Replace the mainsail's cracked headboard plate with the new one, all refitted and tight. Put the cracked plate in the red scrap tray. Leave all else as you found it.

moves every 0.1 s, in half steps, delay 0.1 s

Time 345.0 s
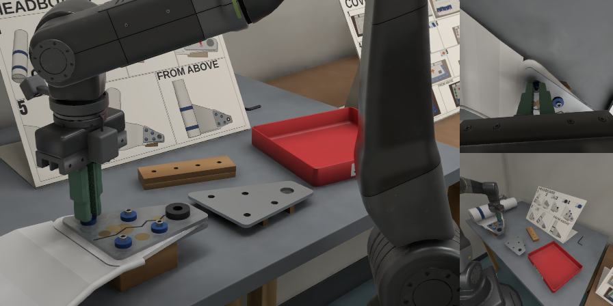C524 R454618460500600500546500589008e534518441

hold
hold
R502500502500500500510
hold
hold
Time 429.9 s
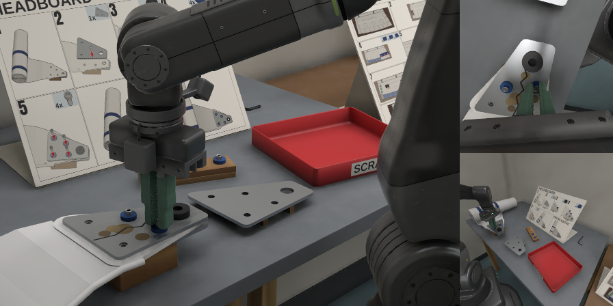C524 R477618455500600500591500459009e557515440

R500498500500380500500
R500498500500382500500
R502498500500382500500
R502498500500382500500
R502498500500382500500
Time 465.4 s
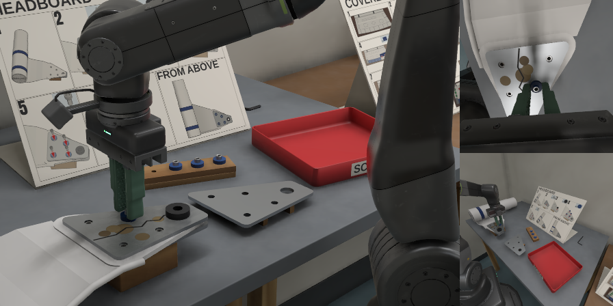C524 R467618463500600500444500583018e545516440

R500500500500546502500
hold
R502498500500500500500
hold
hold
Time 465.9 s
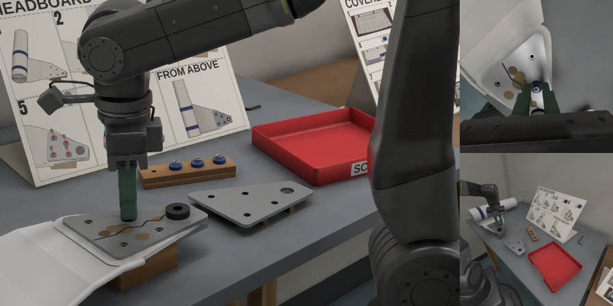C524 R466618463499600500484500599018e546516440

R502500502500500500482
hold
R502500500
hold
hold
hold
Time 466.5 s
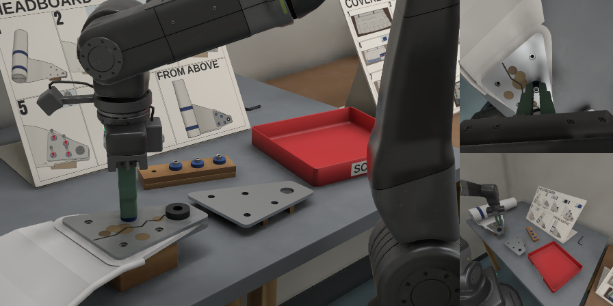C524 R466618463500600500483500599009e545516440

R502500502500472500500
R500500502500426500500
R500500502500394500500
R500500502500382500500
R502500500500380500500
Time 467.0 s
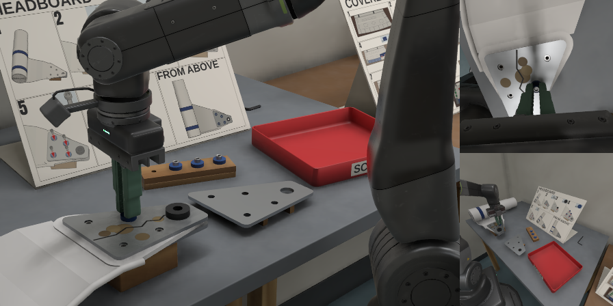C524 R466618463500600500432500573009e545516440

R502500500500380500500
R502500500500382500500
R502500500500382500500
R502500500500382500500
R502500500500382500500
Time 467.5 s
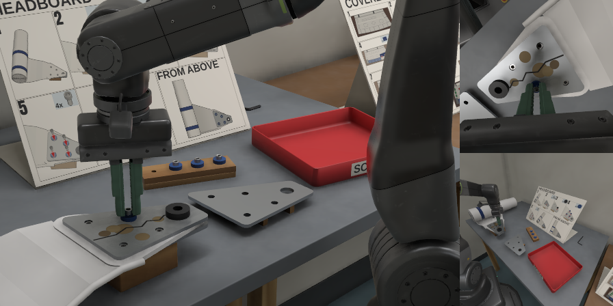C524 R466618463500600500404500471009e545516440

R502500500500382500500
R502500500500380500500
R502500500500380500500
R502500500500382500500
R502500502500382500500
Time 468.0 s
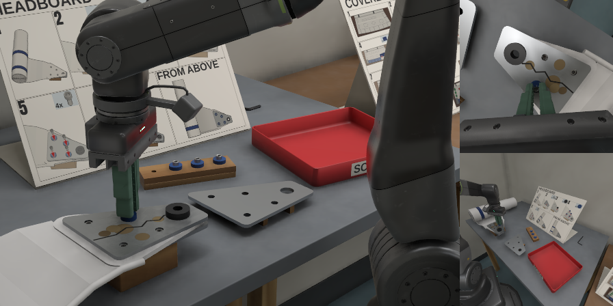C524 R466618462500600500484500401009e545516440

R502500502500382500500
R502500502500382500500
R502500502500380500500
R502500502502380500500
R502500502502382500500
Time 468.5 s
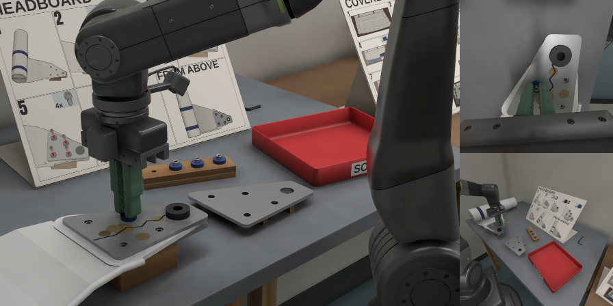C524 R466618462500600500582499442009e545516440

R502500502500382500500
R502500502500382500500
R502500502500382500500
R502498502500380502500
R502500502500380502500
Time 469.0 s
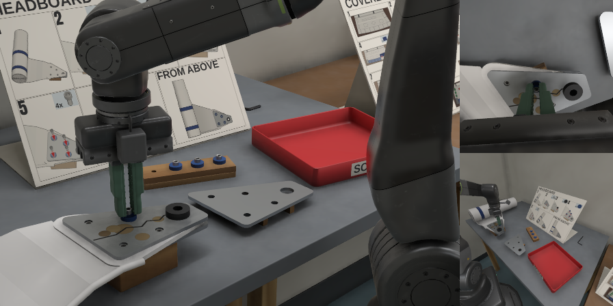C524 R466618462500600500588500548009e545516440

R502500502502382500500
R502500502502408500500
R502500502500456500500
R502500502500488500500
hold
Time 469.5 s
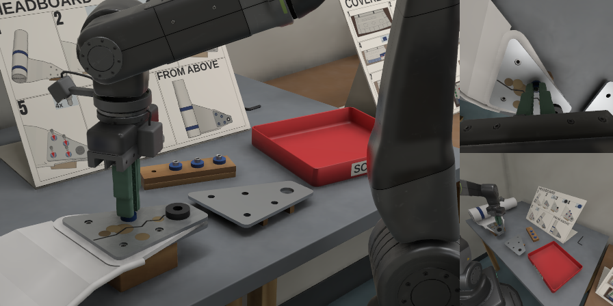C524 R466617462500600500531500595009e546516440

hold
R502500502500502500510
R502500502500502500509
hold
hold
R500498500500528500500
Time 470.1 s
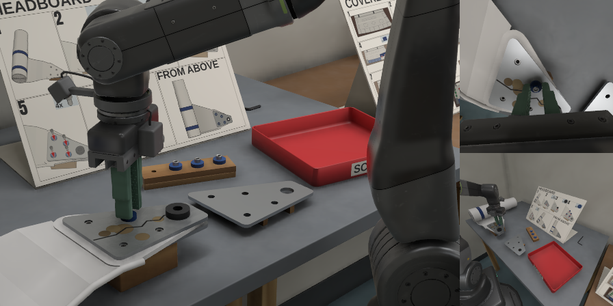C524 R467618463500600500531500595018e545516440

R500498500500574500500
R500500500500606500500
R502500500500618500500
R502498500500620500500
R502498500500618500500
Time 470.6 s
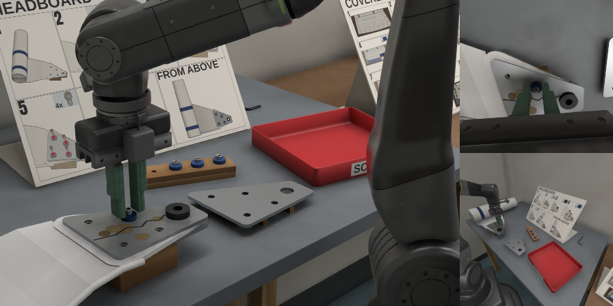C524 R466618463500600500585500553018e545516440

R502500500500618500500
R502500500500620500500
R500500500500620500500
R500500500500618500500
R502500500500618500500
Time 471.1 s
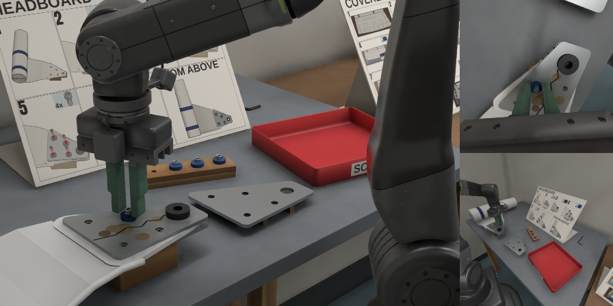C524 R466617463500600500585500447018e545516440

R502498500500618500500
R502498500500618500500
R500500500500618500500
R500500500500620500500
R502500502500620500500
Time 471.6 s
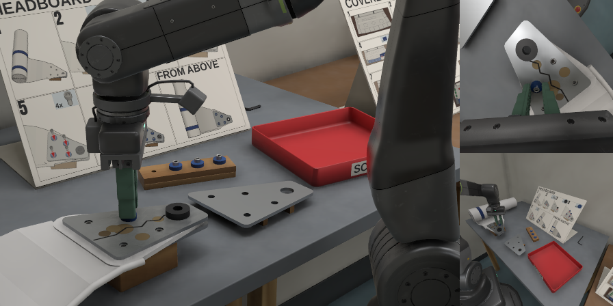C524 R466617463500600500490500400018e545516440

R502500502500618502500
R502500500500618502500
R502498500498618500500
R500498500498618500500
R500500500500620500500
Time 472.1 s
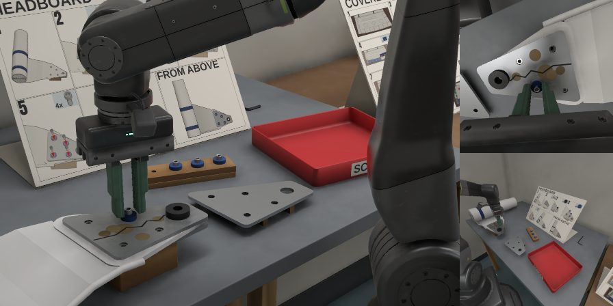C524 R467617463500600500406500465018e546516440

R502500500500620500500
R502500500500618500500
R502498500500618500500
R500498500500618500500
R500500502500618500500
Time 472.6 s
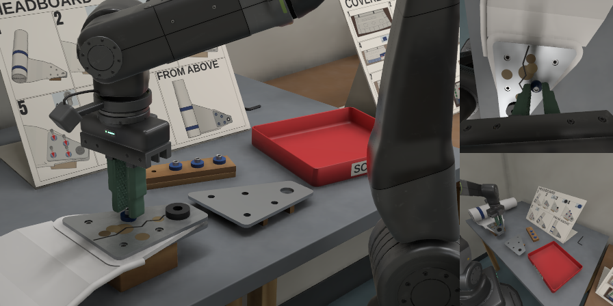C524 R467618463500600500427500569018e545516440

R502500502500592500500
R502500500500546500500
hold
hold
hold
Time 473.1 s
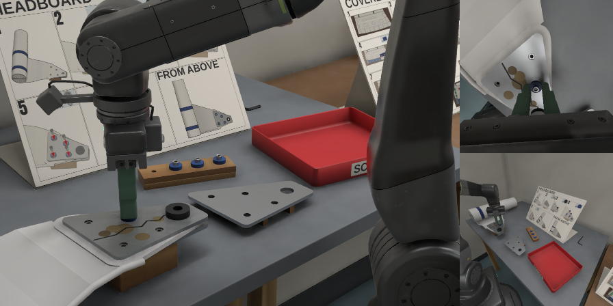C524 R466618463500600500484500599018e545516440

R502498500500500502482
hold
hold
hold
R500500502
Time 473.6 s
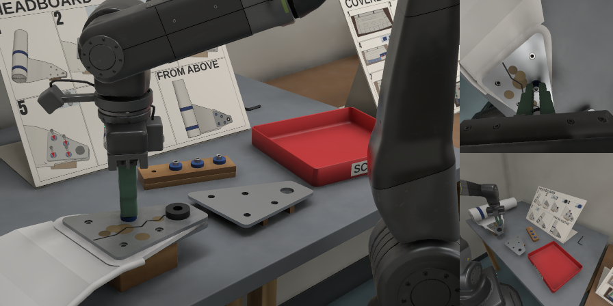C524 R467617462499600500484500599008e546516440

hold
R500500502502472500500
R500500502502426500500
R500500502500392500500
R500500502500382500500
R500500500500382500500
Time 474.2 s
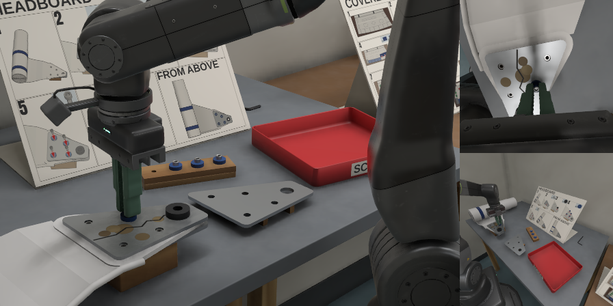C524 R467617463499600500432500573008e546516440

R500500500500382500500
R500500500500382500500
R502500500500382500500
R502500500500380500500
R502500500500380500500
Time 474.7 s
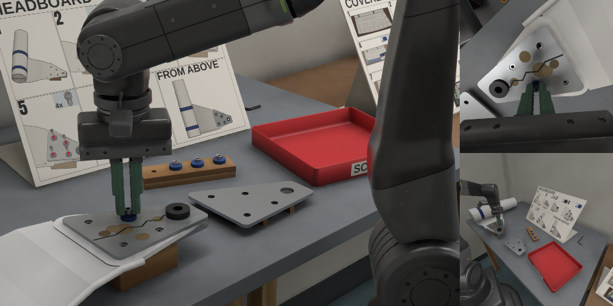C524 R466617463499600500404499471008e546516440

R502500500500382500500
R502500500500382500500
R502500500502382500500
R502500500502382500500
R502500502500380500500
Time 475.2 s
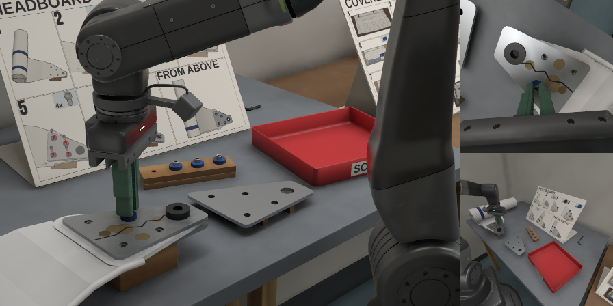C524 R466617462500600500484500401008e545516440

R502500502500380500500
R502500502502382500500
R502500502502382500500
R502500502502382500500
R502500502502382500500
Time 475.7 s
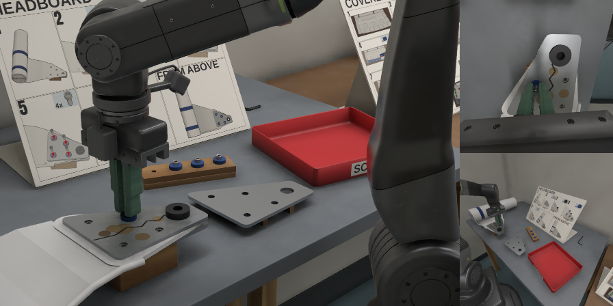C524 R466617462500600500582500442008e545516440

R502500502500380500500
R502500502500380500500
R502500502502382500500
R502500502502382500500
R502500502500382500500
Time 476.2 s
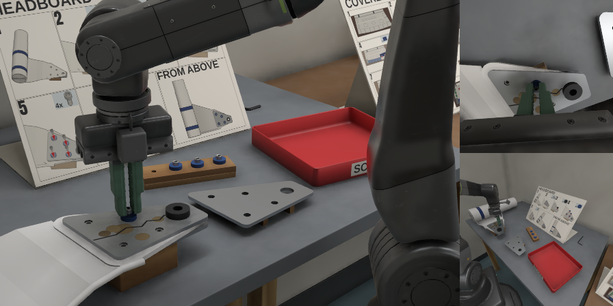C524 R466617462500600500588500548008e545516440

R502500502500382500500
R500500502500408500500
R500500502500454500500
hold
hold
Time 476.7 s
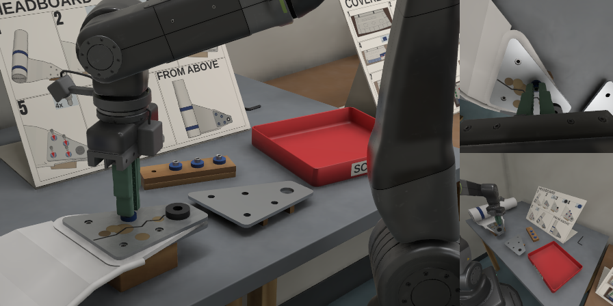C524 R467617462500600500531500595008e545516440

R500500502500502502510
hold
hold
hold
R502500502500508500500
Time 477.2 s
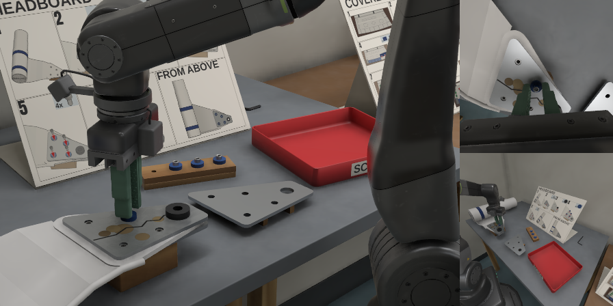C524 R466617463500600500531500595018e546516440

R502500500500550500500
R502500500500594500500
R500498500500614500500
R500498500500618500500
R502500500500618500500
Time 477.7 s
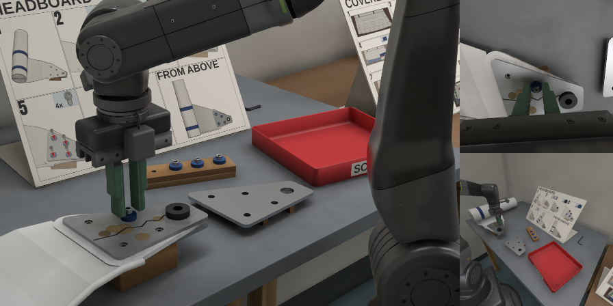C524 R466617463500600500584500553018e545516440

R502500500500618500500
R502500500500618500500
R502500500500618500500
R502500500500620500500
R500498500500620500500
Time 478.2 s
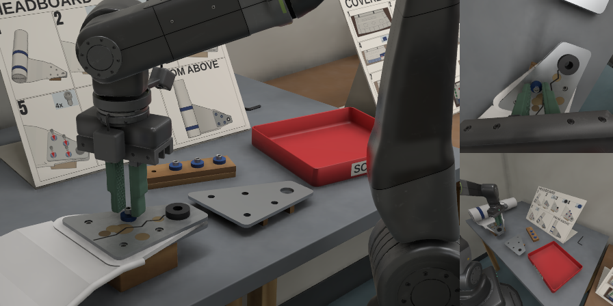C524 R467617463500600500585500448018e545516440

R500498500500618500500
R502500500500618502500
R502500500500618502500
R502500502498618500500
R500500502498618500500
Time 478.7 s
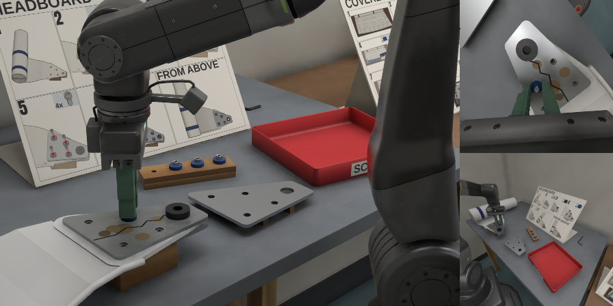C524 R467617463500600500491500400018e546516440

R500500500500618500500
R502498498500618500500
R502498500500618500500
R502500502500618500500
R500500500500618500500
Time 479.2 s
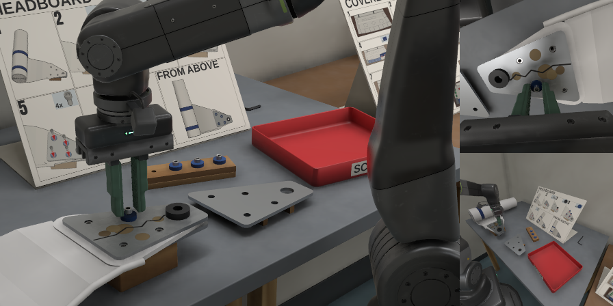C524 R466617463500600500407500464018e546516440

R500500500500618502500
R502498500500618502500
R502498500500620500500
R502500500498620500500
R500500502500618500500
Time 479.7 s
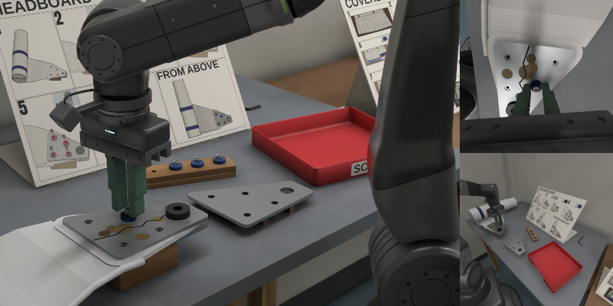C524 R466617463500600500427500568018e546516440

R502500502500610500500
R502500500500568500500
R502500500500524502500
hold
R502498500500500500500
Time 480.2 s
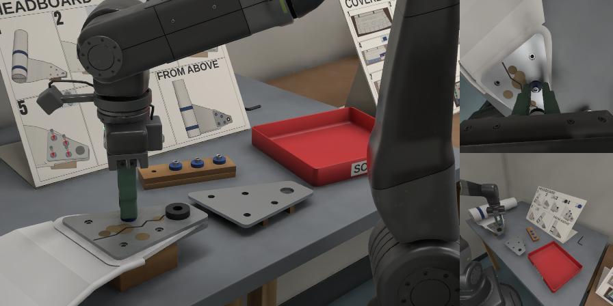C524 R466617463499600500482500598018e546516440

hold
R500500500
hold
hold
R502498500500500500482
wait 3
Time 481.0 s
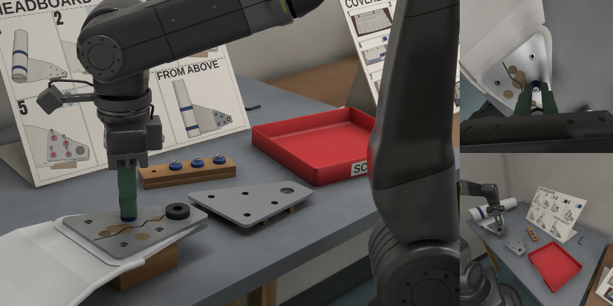C524 R466617463500600500482500598009e546516440

hold
hold
R500500502500474500500
R500500502500426500500
R500500502500392500500
R500500502500382500500
